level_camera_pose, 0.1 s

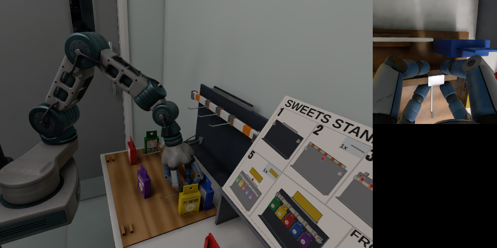R 34 498 554, 31 93 -19, -33 -9 -94, 32, tips 0 -25 157, 26 0 158, 0 26 158, -25 0 157. Base. Camera 1400, 3 43 90, 100 -7 0
R509625388531593481467491406032t500500500i500500500m500500500r500500500 B500500500

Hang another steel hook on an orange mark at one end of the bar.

R509625388531593481467491406020t500506498i490500496m500490496r509500496
